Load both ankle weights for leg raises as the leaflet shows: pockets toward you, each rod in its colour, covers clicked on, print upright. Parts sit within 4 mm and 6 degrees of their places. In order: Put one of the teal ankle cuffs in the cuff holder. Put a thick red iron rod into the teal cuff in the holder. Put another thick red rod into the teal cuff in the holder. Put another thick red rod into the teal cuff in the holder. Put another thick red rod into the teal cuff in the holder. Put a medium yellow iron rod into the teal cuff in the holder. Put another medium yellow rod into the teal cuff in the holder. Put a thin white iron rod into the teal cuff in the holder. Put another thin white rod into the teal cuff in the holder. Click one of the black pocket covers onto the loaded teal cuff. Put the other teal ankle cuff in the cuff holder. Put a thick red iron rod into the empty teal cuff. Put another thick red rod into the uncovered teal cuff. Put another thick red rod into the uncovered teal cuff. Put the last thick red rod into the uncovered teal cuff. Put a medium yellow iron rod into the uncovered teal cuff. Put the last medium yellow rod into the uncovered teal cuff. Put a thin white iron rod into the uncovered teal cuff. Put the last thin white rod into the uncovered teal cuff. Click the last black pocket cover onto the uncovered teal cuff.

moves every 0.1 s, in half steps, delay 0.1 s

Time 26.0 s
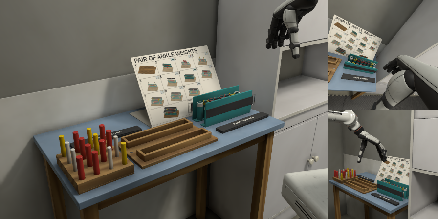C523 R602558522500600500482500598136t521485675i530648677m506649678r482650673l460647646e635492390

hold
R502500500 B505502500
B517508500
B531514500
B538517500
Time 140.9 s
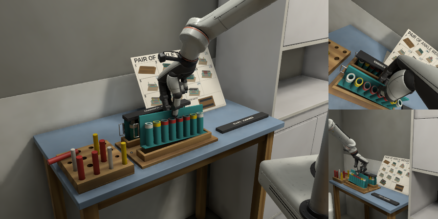C523 R506607503503599489452511587001t521551676i535572678m509575677r486561579l469560572e603492436

R513512480514500510500
R508516485509500505500
R498520488508500497500
R490520491507500493500
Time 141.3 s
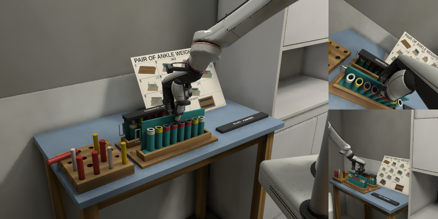C523 R508610499497600499452500588001t521551676i535572678m509575677r486561579l469560572e607491432

R493510495
R500500498
R504500499500500498500
hold
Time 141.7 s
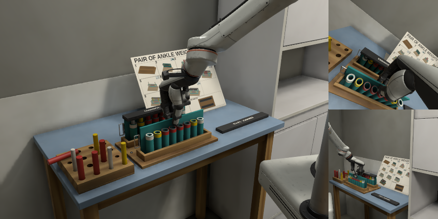C523 R507613498501600502452499588001t521551676i535572678m509575677r486561579l469560572e604492433

R502498500500500500500
hold
R502500500t502510497i498494498m500496498
R502498500t501503499i499498499m500499499
Rt500499500i500501500m500501500
R502496500t500499500i500501500m500501500
R502492500t500498500i500502500m500502500
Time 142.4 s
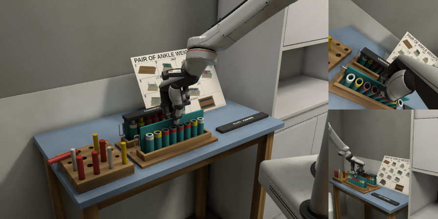C523 R507613498501600502452499588004t521550676i535573679m509576677r486561579l469560572e604492433

R502478500t500498500i500502500m500502500
R502462498t500495500i500507500m500507500r500499502l500499502
R508444488t500490500i499514499m500513500l501496504
R516434477t501485500i500519500m500517500r500497508l501498505
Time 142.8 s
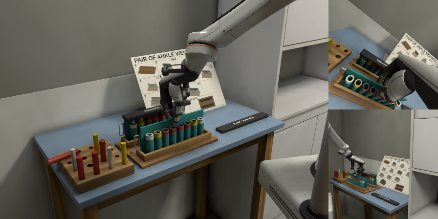C523 R507607498501600502452499588013t521546676i534578678m509581677r486560580l469559573e609491431

R530438461t501482501i499519500m500518501r500498505l501498508
R538448447t501489500i500515500r500496506l501499507
R541456440t500496500m500506500r500497505l501499505
R541460440t500502500r500498504
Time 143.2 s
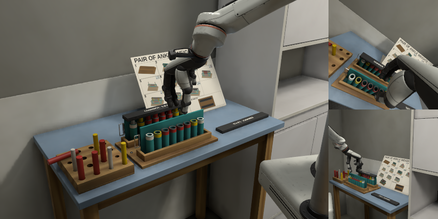C523 R512595490500600502452498588049t521529677i534599678m509600678r486557587l469556581e620490426

R533472454r500500503l500500503
R523480470498500498500r500501502
R512490486r500501502
Rr500501502
